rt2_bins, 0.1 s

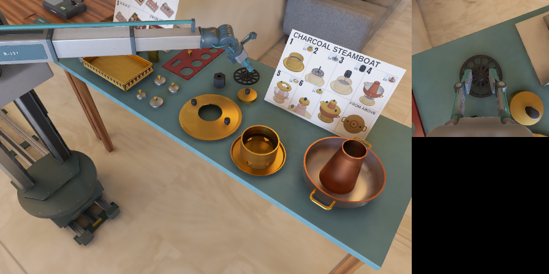R 698 820 62, 17 51 -84, 95 -31 0, 36. Base. Camera 1271 -148 936, -41 48 -78, 78 63 -3

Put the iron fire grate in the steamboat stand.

0 128 128 127 128 128 128 159 128 128 128
